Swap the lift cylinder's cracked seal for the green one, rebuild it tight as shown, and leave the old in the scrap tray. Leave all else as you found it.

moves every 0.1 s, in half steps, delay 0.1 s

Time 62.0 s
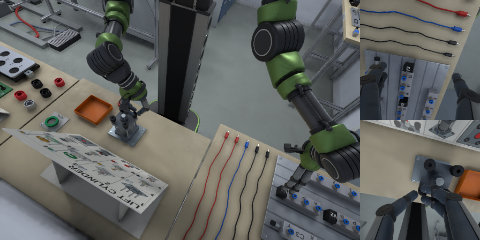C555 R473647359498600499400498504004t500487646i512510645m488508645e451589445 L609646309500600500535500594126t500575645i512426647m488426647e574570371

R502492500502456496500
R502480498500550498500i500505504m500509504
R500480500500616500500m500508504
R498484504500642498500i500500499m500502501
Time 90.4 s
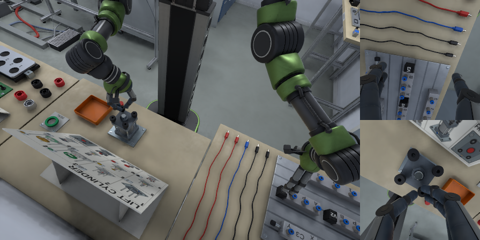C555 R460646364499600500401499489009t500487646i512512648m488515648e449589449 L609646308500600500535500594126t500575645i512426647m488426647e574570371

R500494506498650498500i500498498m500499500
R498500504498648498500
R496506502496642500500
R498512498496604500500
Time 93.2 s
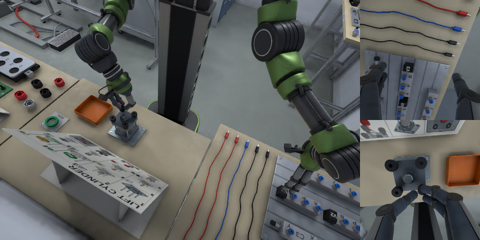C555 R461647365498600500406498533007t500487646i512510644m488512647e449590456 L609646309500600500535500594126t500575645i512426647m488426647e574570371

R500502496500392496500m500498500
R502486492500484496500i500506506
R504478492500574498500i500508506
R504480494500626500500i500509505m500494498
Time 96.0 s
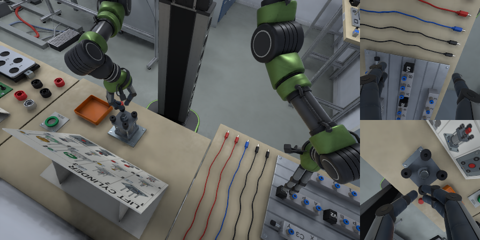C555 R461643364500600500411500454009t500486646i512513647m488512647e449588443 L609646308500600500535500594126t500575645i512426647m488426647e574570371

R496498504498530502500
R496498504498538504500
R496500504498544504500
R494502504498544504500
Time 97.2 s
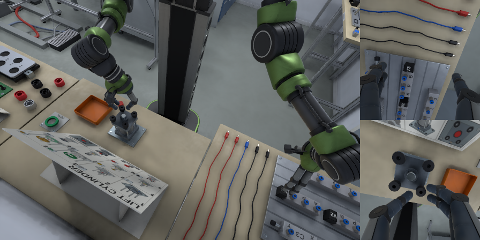C555 R460648365494600501401494511027t500477646i512521647m488521647e449590453 L609646308500600500535500594126t500575645i512426647m488426647e573570371

hold
hold
hold
hold
hold
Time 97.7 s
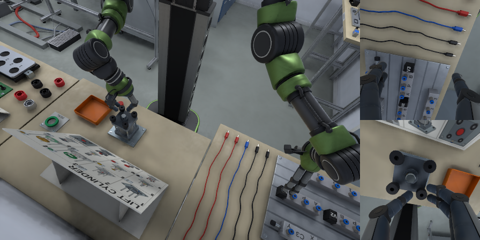C555 R460649365493600501401493511027t500477646i512521647m488521647e449590453 L609646308500600500535500594126t500575645i512426647m488426647e573570371

R498498502
R498496502
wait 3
R500502502t500503500i500497500m500496500
Rt500506500i500494500m500494500
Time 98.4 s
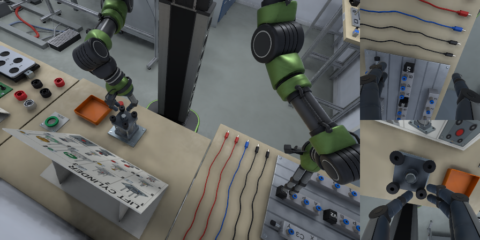C555 R460649365494600501401493511027t500477646i512521647m488521647e449590453 L609646308500600500535500594126t500575645i512426647m488426647e574570371

Rm500494500
R498500502500498500500t500506500i500494500m500494500
R498500502500484500500t500506500i500494500m500499500
R498500502500468498500t500501499i500494499m500499499
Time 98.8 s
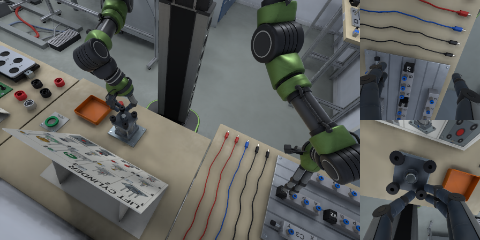C555 R460649365493600501401493511016t500483646i512516647m488516647e449590453 L609646308500600500535500594126t500575645i512426647m488426647e573570371

R500498504500456498500t500504498i500497498m500495498
R500496504500454500500t500508496i500495497m500491497
R500494502500466500500t500509497
Ri500495498
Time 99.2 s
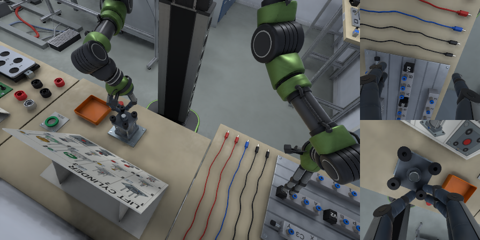C555 R460649365494600499401494489013t500484645i512514647m488515647e449590450 L609646308500600500535500594126t500575645i512426647m488426647e573570371

Ri500494498
R498498504t500508497
Rm500492497
Rt500509497i500493498
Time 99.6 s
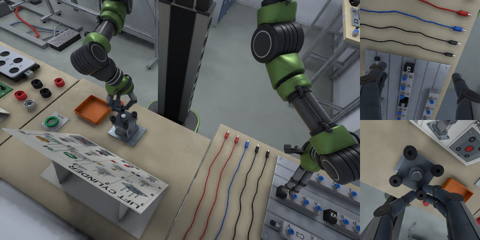C555 R460649365494600499402494482013t500485645i512514646m488515647e449589449 L609646308500600500535500594126t500575645i512426647m488426647e573570371

Rm500491497
hold
hold
R500486502t500510496i500493497
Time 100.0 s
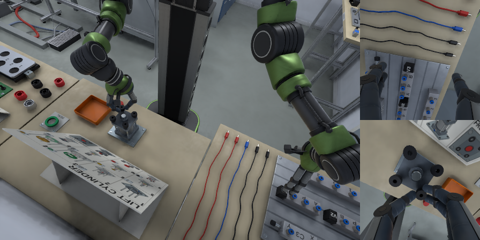C555 R460649365494600499402494482012t500485645i512514647m488515647e449589449 L609646308500600500535500594126t500575645i512426647m488426647e574570371

R500472504
R504466514500508500500
R512472526500518500500i500492497m500490497
R532488534500530500500
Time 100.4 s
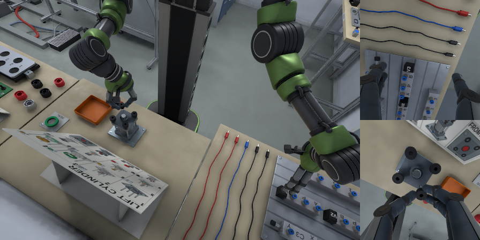C555 R460645366494600499401494484012t500485645i512514646m488515647e449589449 L609646308500600500535500594126t500575645i512426647m488426647e573570371

R552502535498536500500t500510496
R570520531498542500500
R580536523500544500500
R586554513500544498500
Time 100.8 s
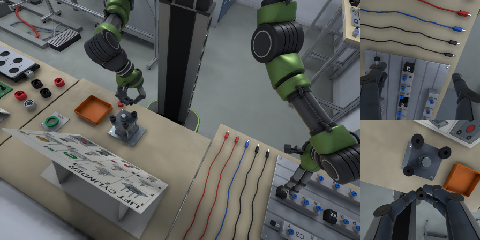C555 R469646371493600500400493506012t500485645i512514646m488515647e450590457 L609646309500600500535500594126t500575645i512426647m488426647e573570371

R586572505500544498500
R580588495498542498500
R568600487498540500500
R548598481498534500500
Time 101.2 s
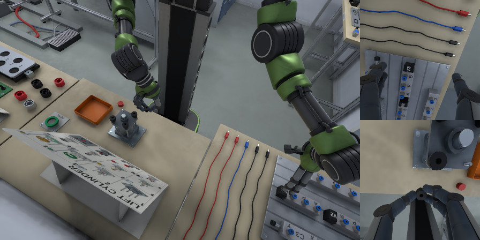C555 R484659371494600503405493531012t500485645i512514646m488515647e451591459 L609646308500600500535500594126t500575645i512426647m488426647e573570371

R530588480498526500500
R514566486
R504544494498506498500
R500522500
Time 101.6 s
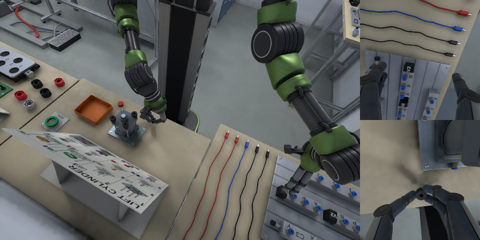C555 R489673368494600503411493544012t500485645i512514646m488515647e453590453 L609646308500600500535500594126t500575645i512426647m488426647e573570371

R498510502
hold
hold
hold
hold
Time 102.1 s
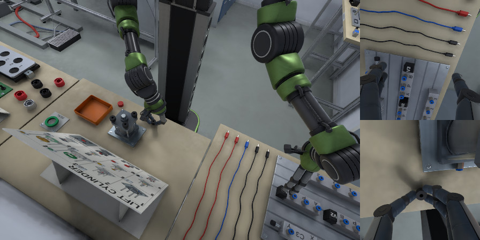C555 R489675368495600503411494545012t500485645i512514646m488515647e453590452 L609646308500600500535500594126t500575645i512426647m488426647e573570371

Rt500505498i500496499m500495498
R498498504t500499500i500499500m500499500
R498496504t500499500i500502500m500502500
R498492502t500498500i500503500m500503500
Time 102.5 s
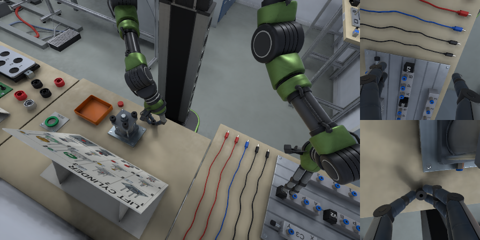C555 R489675368494600503411494544013t500484645i512514647m488515647e453590452 L609646308500600500535500594126t500575645i512426647m488426647e573570371

R498478502t500497500i500504500m500504500
R498458502t500494500i500506500m500506500
R496430500500506500500t500496500
R492406496500514500500m500502499
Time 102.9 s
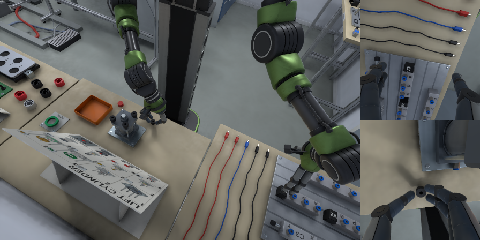C555 R489672368495600503411494544021t500480645i512518647m488519647e453590454 L609646308500600500535500594126t500575645i512426647m488426647e573570371

R480388490500524500500t500499500
R466382486500530500500
R450390475500538500500
R442410469500542500500
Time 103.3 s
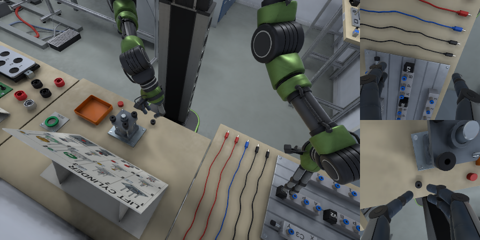C555 R486654366495600503416494554027t500478645i512522647m488521646e451590457 L609646308500600500535500594126t500575645i512426647m488426647e573570371

R436438467500544500500
R440466469500542502500
R452494475500538502500
R466518484500534502500
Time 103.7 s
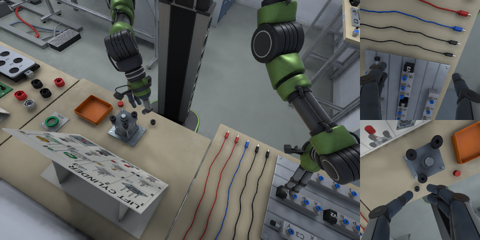C555 R476642360496600504433494574027t500477645i512522647m488521646e451590456 L609646308500600500535500594126t500575645i512426647m488426647e573570371

R480536492500522500500
R490546498
R496534502
R498518504
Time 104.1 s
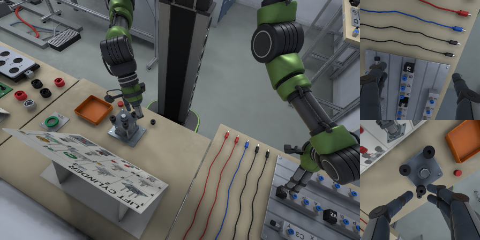C555 R472647358497600505445494583027t500477645i512522647m488521646e451590455 L609646308500600500535500594126t500575645i512426647m488426647e573570371

hold
hold
hold
R500500502t500504500i500496500m500497500
Rt500505500i500495500m500496500
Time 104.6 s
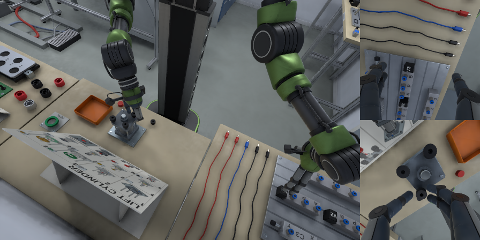C555 R472649358497600505445494583027t500477645i512522647m488521646e451590456 L609646308500600500535500594126t500575645i512426647m488426647e573570371

R498502502i500495500m500496500
R498500502t500505500i500495500m500496500
Rt500505500i500495500m500496500
R498498502500498500500t500505500i500495500m500501500
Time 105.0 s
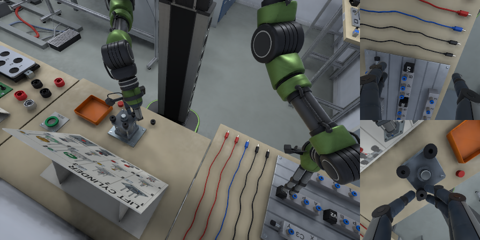C555 R472650358497600505445494583017t500483645i512517647m488518646e451590455 L609646308500600500535500594126t500575645i512426647m488426647e573570371

R500498502500484500500t500501499i500498499m500499499
R500498502500468500500t500505498i500495498m500495499
R500498502500456500500t500507497i500494497m500493498
R500496502498454500500
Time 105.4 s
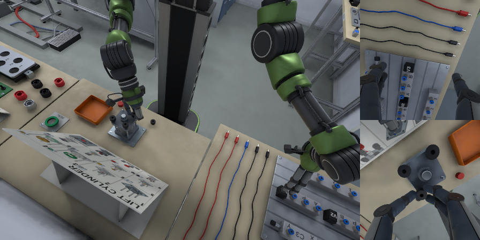C555 R472650358496600505438494578014t500485645i512515647m488517646e451590455 L609646308500600500535500594126t500575645i512426647m488426647e573570371

R500494502498468500500i500493497
Rt500507497i500493498m500494498
R498494502500494500500t500509497m500493498
Rt500510496i500492497m500492497
